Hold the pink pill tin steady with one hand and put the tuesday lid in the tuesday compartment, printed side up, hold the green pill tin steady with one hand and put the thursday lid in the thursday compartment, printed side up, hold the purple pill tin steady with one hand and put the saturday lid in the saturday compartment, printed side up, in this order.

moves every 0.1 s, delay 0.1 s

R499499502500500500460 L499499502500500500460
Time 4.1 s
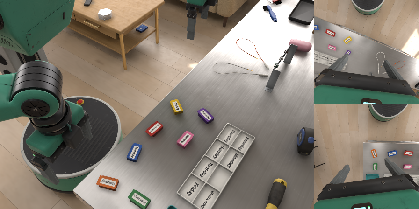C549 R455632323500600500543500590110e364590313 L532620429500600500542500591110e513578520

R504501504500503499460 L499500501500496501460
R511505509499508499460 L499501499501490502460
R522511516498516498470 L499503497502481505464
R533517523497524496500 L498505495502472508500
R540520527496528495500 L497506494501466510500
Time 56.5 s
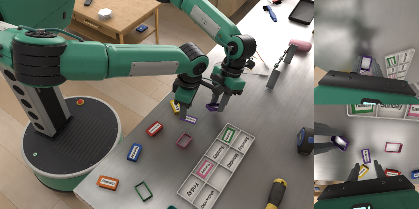C549 R524673388500600500461500408044e443586354 L550676395478594473541483410030e508612486

hold
R499499501
hold
R499501501500501499500
R500504501
R500509501
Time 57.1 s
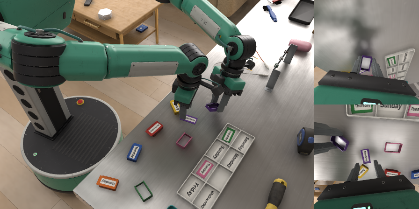C549 R524673388500600500460500408044e443586354 L550676395478594473541483410030e508612486

R500514501
R499515500
R499511500
R499506501
hold
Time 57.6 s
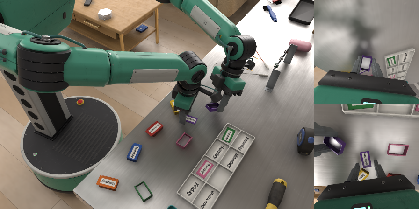C549 R525679388500600500460500409044e444590354 L550676395478594473541483410030e508612486

hold
hold
R499499500
hold
hold
R499500501
R499501501
R499499501
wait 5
R499499500500501500481
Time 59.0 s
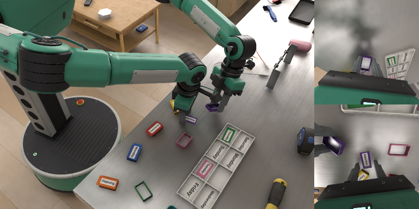C549 R525680388500600500460500408044e444591354 L550676395478594473541483410030e508612486

R499500500
hold
hold
hold
R499500501500500500497
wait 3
R499496501
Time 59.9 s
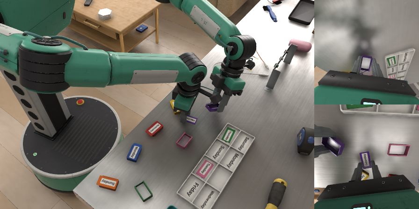C549 R525680388500600500459500409027e444591355 L550676395478594473541483410030e508612486

R499491501
R499484501
R499479501
R499481500
R499488500
